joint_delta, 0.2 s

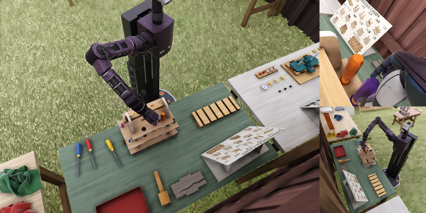R joints -2 120 -25 110 -33 22 151, 415 -371 296, -2 20 -98, 98 21 2, 26, tips 13 13 105, 13 66 106, 6 38 57, -8 35 50, -18 34 45. Torso joints 766. Base. Camera 783 -704 1300, -35 35 -87, 69 72 1

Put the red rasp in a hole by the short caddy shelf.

R500500500500500500500499t500500500i500500500m500500504r500498503l501499503 B500500500
